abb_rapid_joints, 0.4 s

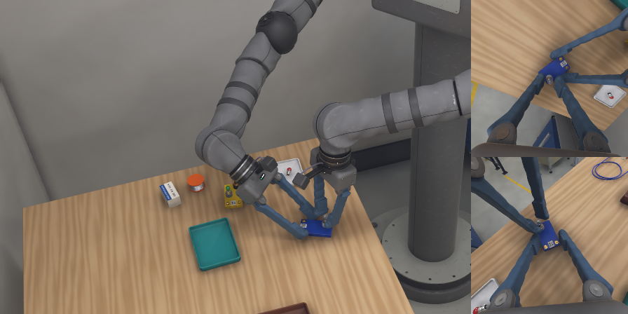R joints 71 1 -71 22 -91 93 -121, 657 58 20, -18 75 -64, 97 23 -1, 41. L joints 91 24 -105 78 -110 81 14, 629 94 42, 10 -9 -99, -29 -95 6, 22. Camera 1513 827 1277, -49 -55 -67, -66 74 -12
T_ROB_R: MoveAbsJ [70.8,0.8,-70.7,22.5,-91.2,93.0,-121.3], vmax, fine, tool0;
T_ROB_R: g_MoveTo 41.2;
T_ROB_L: MoveAbsJ [91.3,23.5,-104.9,77.9,-110.3,81.3,13.9], vmax, fine, tool0;
T_ROB_L: g_MoveTo 22.3;

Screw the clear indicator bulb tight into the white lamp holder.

T_ROB_R: MoveAbsJ [70.8,0.8,-70.7,22.5,-91.2,92.9,-121.3], vmax, fine, tool0;
T_ROB_R: g_MoveTo 30.0;
T_ROB_L: MoveAbsJ [92.7,16.9,-107.6,68.5,-107.9,89.9,12.6], vmax, fine, tool0;
